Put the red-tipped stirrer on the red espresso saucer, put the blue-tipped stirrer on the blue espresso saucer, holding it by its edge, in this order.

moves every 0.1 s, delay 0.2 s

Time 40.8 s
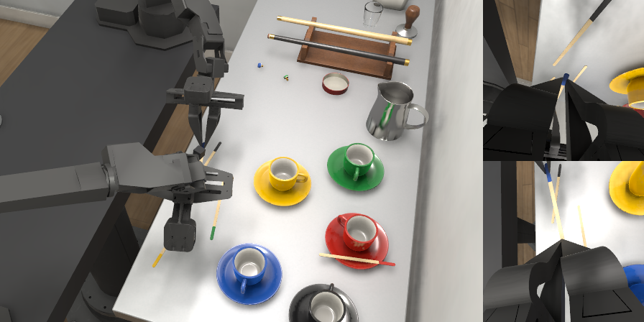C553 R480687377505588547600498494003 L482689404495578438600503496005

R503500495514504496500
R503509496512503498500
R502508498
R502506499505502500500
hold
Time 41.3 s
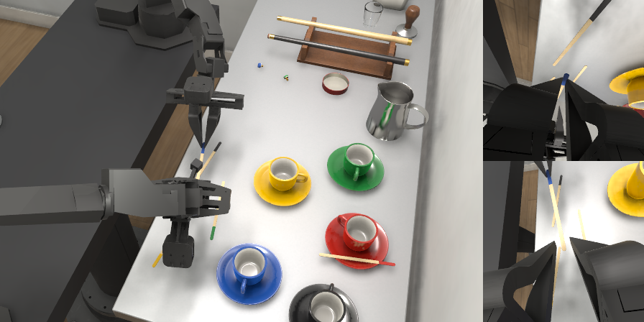C553 R480690376508580560600496492019 L482689404495578438600503496005

hold
hold
R502496500501501498481
hold
hold
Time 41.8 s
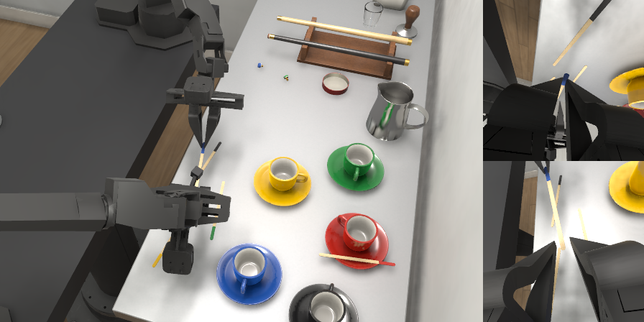C553 R479692376508577563600497491019 L482689404495578438600503496005

hold
hold
hold
L500489494497500499515
hold
hold
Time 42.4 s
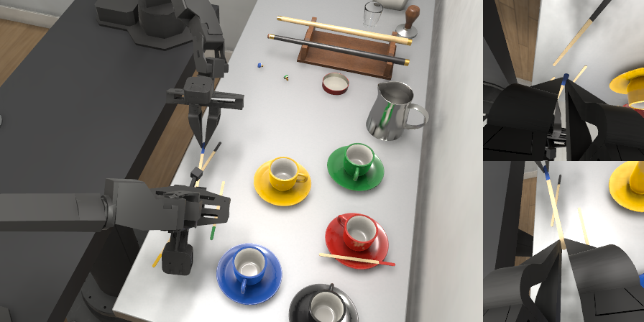C553 R479693376508577563599497490005 L482689404495578438600503496005

hold
L501485500497500499507
L503477510497500498500
R503492495501500498500 L503468523496500498525
R504488486501499497500 L502459538
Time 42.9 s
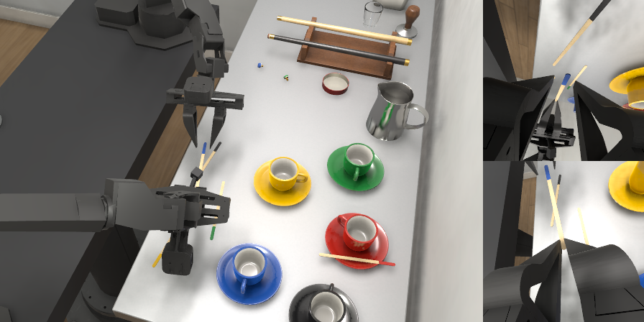C553 R479693376508577563599497490005 L482689404495578438600503496027

R506487470502503496500 L501458549496499499514
R509488451502509496500 L499462556
R512488440501520497500 L496468558
R513490437501532498500 L495472555
R511492443501539499500 L495477547
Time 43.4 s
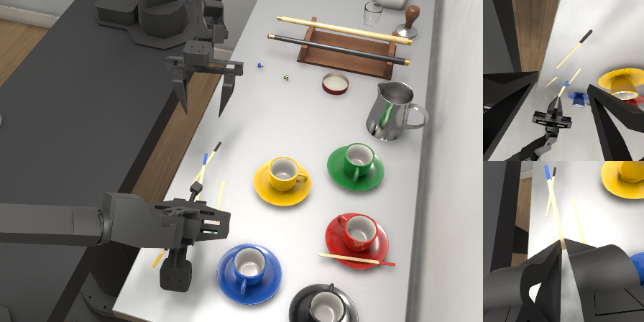C553 R480693366511577563599497487005 L481679420495578437600503496066

R509495451501540498500 L496481539498500499500
R508497459501537498500 L498486531
R507498467501531497500 L500489524
R507497475500525497500 L501490516
R506496482500519497500 L501491509
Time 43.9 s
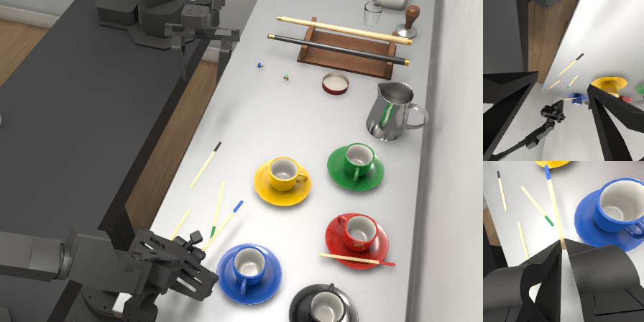C553 R484695345538578550581498441005 L479674437495578438600503496066

R505494489500513497500
hold
L501492501
hold
hold
